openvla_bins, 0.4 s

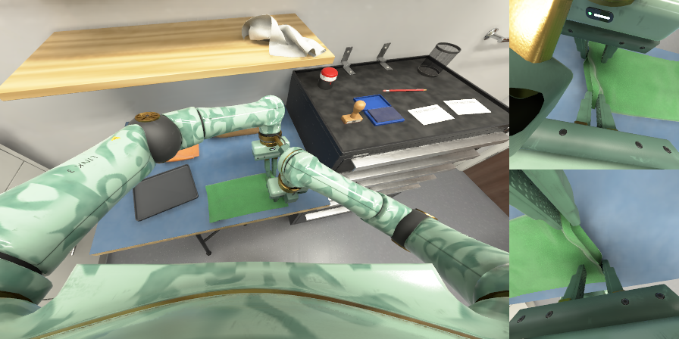R 89 92 568, -5 47 88, 98 -16 14, 30. L 57 11 591, 8 80 59, -98 17 -11, 10. Base. Head 0 58. Camera 1365, 0 -53 -85

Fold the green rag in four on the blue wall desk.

124 129 127 128 127 129 54 128 128 128 128 128 128 13 128 128 128 128 128
